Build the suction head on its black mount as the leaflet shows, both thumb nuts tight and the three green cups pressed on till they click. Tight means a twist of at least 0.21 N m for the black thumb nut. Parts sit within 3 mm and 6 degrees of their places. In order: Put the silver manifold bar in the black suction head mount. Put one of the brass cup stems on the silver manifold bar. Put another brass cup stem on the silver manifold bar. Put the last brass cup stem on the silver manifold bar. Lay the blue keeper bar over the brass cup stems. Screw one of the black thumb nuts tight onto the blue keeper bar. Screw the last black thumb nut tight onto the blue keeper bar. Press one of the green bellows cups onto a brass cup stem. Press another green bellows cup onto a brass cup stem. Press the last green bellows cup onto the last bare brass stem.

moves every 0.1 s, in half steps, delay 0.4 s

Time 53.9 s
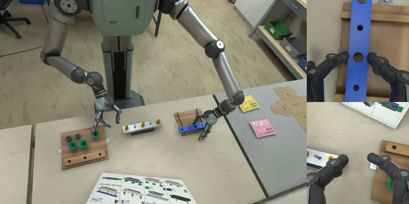C557 R476705344541565436417498444029t500476645i523603629m500523646r477598633e381689431 L600735359450584481473505596026t500523644i523417643m500480645r477422645e599640430

R470504495504476501500t500495500 L491446503
R460506494504468501500r500506494e478482476 L479432500
R452506491506464502500 L448440492
R450506491505464504500m500501500 L414460486
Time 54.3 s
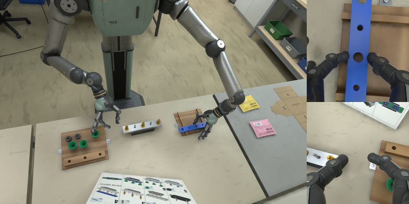C557 R475706343543566438420497440034t500474645i523603629m500525646r477598633e381688430 L600732359450584481472505596026t500523644i523421644m500480645r477423645e601638432

R450506491505464504500r500504496 L399474481
R453506489507464504500 L400478479e498506499
R455506490506464508500 L400480479499500502500
R457504491505464512500 L400478479
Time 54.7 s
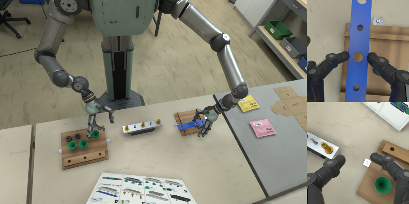C557 R466707342556568453437498422039t500471645i523603629m500528646r477599632e374682425 L589720358450585481473505596026t500523644i523422645m500480645r477423645e607636440

R457504491505464512500e475442440 L399478481
R457502491506466514500r500504496e468428435 L399478481
R455504490504466514500e474426437 L401480481
R457504491504466514500e485432441 L401480481
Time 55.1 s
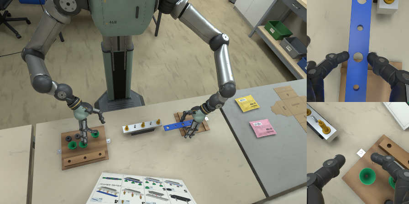C557 R457709340562573472461499408040t500471645i523603629m500528646r477598633e367674415 L567716353450584481473505596026t500523644i523422645m500480645r477423645e606638439

R458504493503468518500r500504496e495438444 L401480481
R461504492500468521500e502442446 L399484481
R463504492498468520500e510448449 L404490480
R464502493498470520500e515454452 L409496482
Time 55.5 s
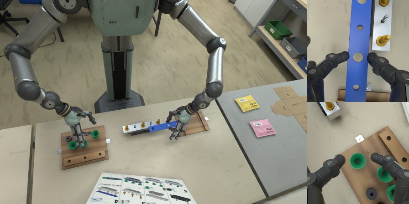C557 R447710338560580491486500401040t500471645i523603629m500528646r477598633e361658402 L546712348450584481472505596026t500523644i523422645m500480645r477423645e601640433

R464504495498470520500r500504496e516456457 L432500489
R466504496497470522500e520458456 L458502495
R468502496495470523500e521460460 L482500498
R470502495493472523500e519462466
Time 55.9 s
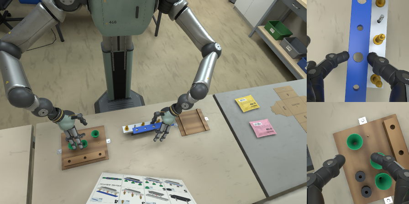C557 R438712336548588504510499401040t500471645i523603629m500528646r477598633e361646392 L524710344450584481473505596026t500523644i523422645m500480645r477423645e593643424

R470502497491472522500r500504496e514466475
R470504497489472522500e513470479 L501498503
R470504497488472524500e512470481
R471504497486474523500e510470482
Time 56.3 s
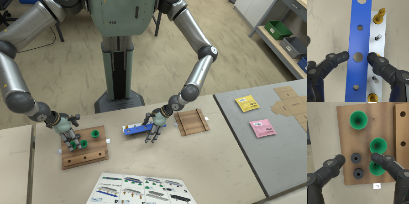C557 R430713334531595510533499406040t500471645i523603629m500528646r477598633e364637385 L518710343450584481473505596026t500523644i523422645m500480645r477423645e590644422

R473502498487474521500e509472484
R473502498489476522500r500504496e508474488
R479502500491482516500e510486488
R487500502494488511500e506490494
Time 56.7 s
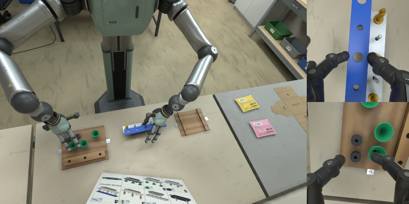C557 R423714333513599506552498415040t500471645i523603629m500528646r477597634e365630382 L518710343449584481473505596026t500523644i523422645m500480645r477423645e590644422

hold
R499498502r500504497
hold
hold
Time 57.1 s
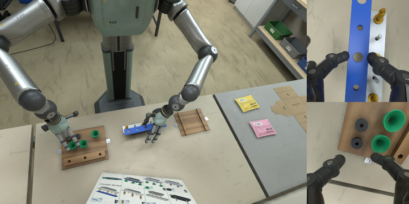C557 R418715332500600500564500423040t500471645i523603629m500528646r477597634e366626380 L518710343449584481473505596026t500523644i523422645m500480645r477423645e590644422

Rr500504496
hold
Rr500504497 L503498503t500479491m500529488
L505498504
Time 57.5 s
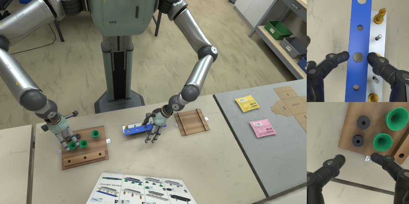C557 R417715332500600500564500423040t500471645i523603629m500528646r477600632e366626380 L518710343449584481473505596026t500523644i523422645m500480645r477423645e590644422

R503498503
Rr500501499
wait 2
L495500515
L491500529
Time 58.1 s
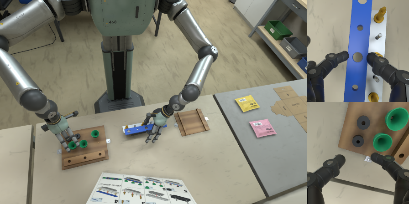C557 R418715332500600500564500423040t500471645i523603629m500528646r477603629e366626380 L519710343449584481473505596026t500522644i523422645m500479646r477423645e590644422

L489502543500498500500
L486504550
L489510541
L496514520
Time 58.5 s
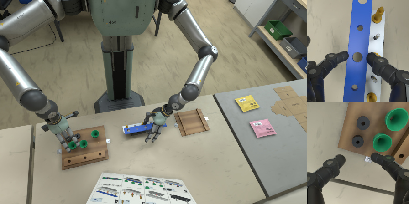C557 R418715332500600500564500423040t500471645i523603629m500528646r477602629e366626380 L518711345449584481473505596026t500522644i523422645m500479646r477423645e591645424

R499498502 L500516508
L499514504
L499508502
Lt500481492m500531486
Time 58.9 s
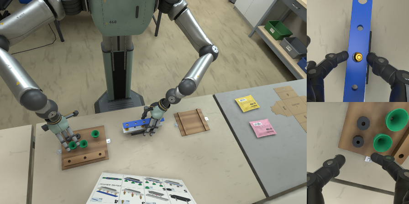C557 R418715332500600500564500423040t500471645i523603629m500528646r477602629e366626380 L516713353450584481472505596026t500522644i523422645m500479646r477423645e594647428

hold
hold
hold
hold
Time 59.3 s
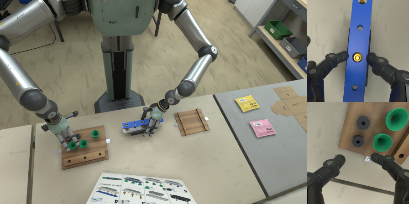C557 R417715332500600500564500423040t500471645i523603629m500528646r477602629e366626380 L515715353450584481472505596026t500522644i523422645m500479646r477423645e593648428

L503502503
L503506503
L501510504
L499510504
L499510502
L501508503
L501508503
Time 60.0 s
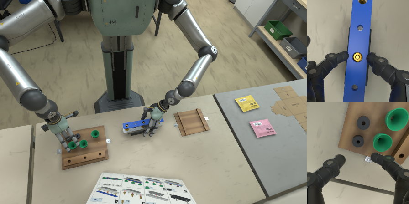C557 R417715332500600500564500423040t500471645i523603629m500528646r477602629e366626380 L516716353450584481472505596026t500522644i523422645m500479646r477423645e593649429

L501510503
L501510503
L501508503
L501508503
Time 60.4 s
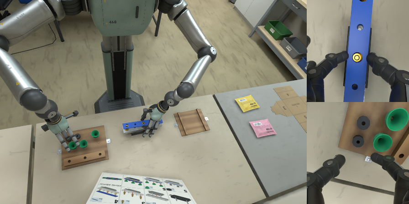C557 R417715332500600500564500423040t500471645i523603629m500528646r477602629e366626380 L516719353449584481472505596026t500522644i523422645m500479646r477423645e593650429

L501510503
L501510503
L499508502
L499508502
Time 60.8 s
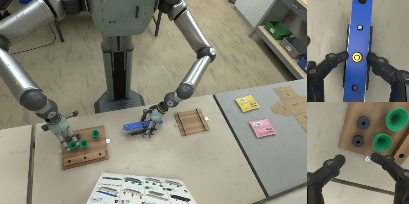C557 R417715332500600500564500423040t500471645i523603629m500528646r477602629e366626380 L516721353450584481472505596026t500522644i523422645m500479646r477423645e592651429

L501508503
hold
hold
R501500503500488500500e504490495 Lt500485495m500526490
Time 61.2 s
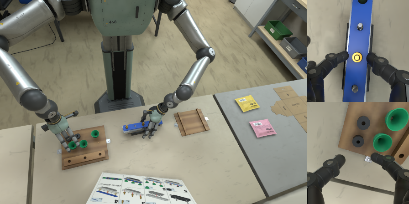C557 R417715332500600500564500423040t500471645i523603629m500528646r477602629e366626380 L516724353449584481472505596026t500522644i523422645m500479646r477423645e592652429

R501500503500474500500 L501498503t500494498m500510497e500494494
R501502503498456499500e508472488 Lt500501500m500500501
R503506503500440500500e511464487 Lm500499500
R501504503500432500500
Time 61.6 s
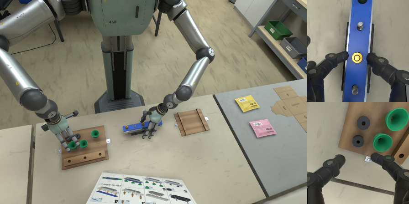C557 R417715332500600500565500424040t500471645i523603629m500528646r477602629e366625380 L516724353450584481472505596026t500522644i523422645m500479646r477423645e592652429

R501506503498430499500 L499496502t500501500m500500499
R499506502498428499500e506494495 L499482502t500502500m500498500
R499506504499428502500 L501462503t500507500i500493497m500493500r500493497
R501506503500426500500 L505434504t500509501i500484492m500492500r500486492
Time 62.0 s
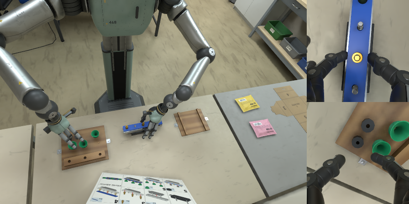C557 R418716332500600501588501453040t500471645i523603629m500528646r477602629e367619378 L516724353450584481472505596030t500524644i523422645m500476647r477423645e592652429

R501508504500426500500 L514416509t500507501i500484490m500494500r500486492
R501506503498428499500 L544426520i500485489m500498500r500487491
R501506503498428499500 L574448532500500500500i500491493r500489492
R501504503500428500500e511490491 L589458536i500490492r500491494
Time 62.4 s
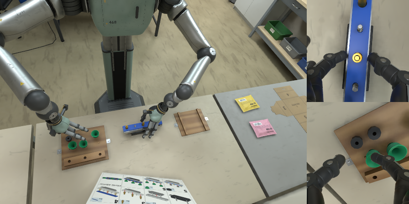C557 R417718332499600500600501506040t500471645i523603629m500528646r477602629e367618378 L516719353450584481472505596037t500527644i523419644m500473647r477419644e594649429

R503504503499428502500 L595460538
R501504503497430501500 L593462538i500496496r500496497
R499506504498434499500 L589462536r500498498e538462554
R497504501500450500500 L591460539i500499499
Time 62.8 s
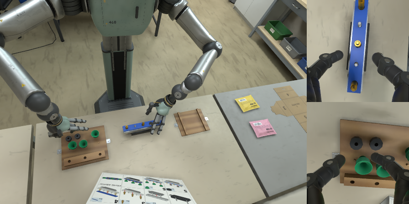C557 R417720332500600500582500558040t500471645i523603629m500528646r477602629e368617377 L527705358450584480471506596046t500532645i523404635m500469647r477404634e603642437

R499502502500470500500 L591460539r500497498
R501500503500486500500 L589462536
R501500503500494500500 L591462537r500498498e522456545
L589464536e518454543
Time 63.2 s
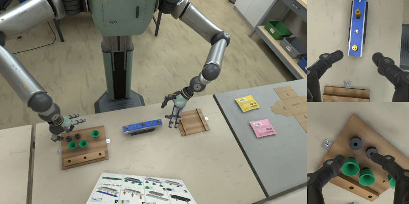C557 R417722332500600500543500590040t500471645i523603629m500528646r477602629e369617377 L548696365450584480471506596046t500532645i523398630m500469647r477400631e612633450

L583464535e513458538
L562472528e507470523
R497498501 L541482517e503482511
L518492510
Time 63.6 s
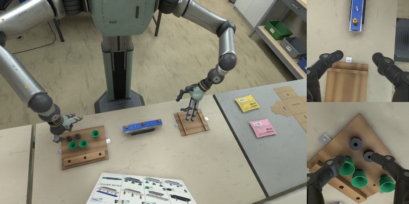C557 R418722332499600500534500594040t500471645i523603629m500528646r477602629e369617376 L568689373450584480472506596046t500532645i523397629m500469647r477398629e617625462

L503496503
hold
hold
hold
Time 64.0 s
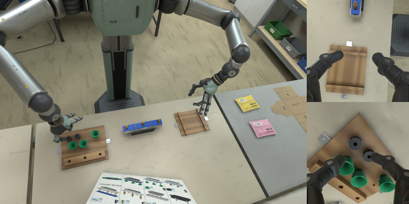C557 R418722332499600500534500594040t500471645i523603629m500528646r477602629e369617376 L580684378450584480472506596046t500532645i523397629m500469647r477398629e619620466

hold
hold
R497500501 L496500501
hold
hold
